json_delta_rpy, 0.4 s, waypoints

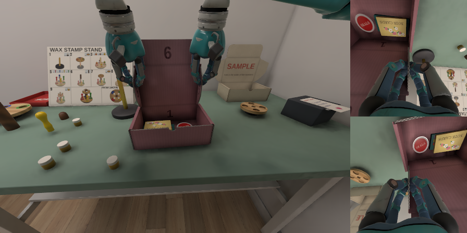R 518 -103 1024, 29 -3 -96, 75 63 21, 0, tips 0 -6 123, 7 0 123, 0 7 123, -7 0 122. L 514 94 1021, 35 3 -94, -74 63 -26, 1, tips 0 6 122, 8 0 122, 0 -8 122, -7 0 123. Base. Head -3 30. Camera 167 -5 1105, 86 -5 -50, -5 -100 0

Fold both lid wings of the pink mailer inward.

{"right": {"position": {"x": -26.0, "y": 1.3, "z": -14.2}, "rotation": {"roll": 0.5, "pitch": -15.1, "yaw": -1.5}, "thumb": {"thumb_x": 0.0, "thumb_y": 30.8, "thumb_z": -27.4}, "index": {"index_x": -39.7, "index_y": 0.0, "index_z": -41.9}, "middle": {"middle_x": 0.0, "middle_y": -40.6, "middle_z": -42.9}, "ring": {"ring_x": 37.8, "ring_y": 0.0, "ring_z": -40.8}}, "left": {"position": {"x": -28.4, "y": 1.3, "z": -22.6}, "rotation": {"roll": -0.1, "pitch": -17.4, "yaw": 0.2}, "grip": 0.00, "thumb": {"thumb_x": 0.0, "thumb_y": -29.0, "thumb_z": -25.0}, "index": {"index_x": -38.6, "index_y": 0.0, "index_z": -40.8}, "middle": {"middle_x": 0.0, "middle_y": 38.5, "middle_z": -39.9}, "ring": {"ring_x": 38.1, "ring_y": 0.0, "ring_z": -43.0}}}
